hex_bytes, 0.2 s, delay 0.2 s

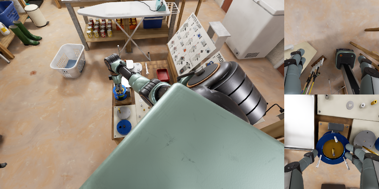R -155 736 533, 1 100 -1, 26 -2 -96, 68, tips 0 -44 147, 12 43 148, -12 41 148. L -597 589 -8, 0 100 0, 64 0 77, 126, tips 0 75 145, 12 -74 147, -12 -74 147. Base. Head -50 57. Camera 1674, 0 84 54, 100 0 0

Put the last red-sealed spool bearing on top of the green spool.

8028027A88008008008D680084A78B8007A77548007AD754800800800800800800000800800800800800800800800800800800800800800
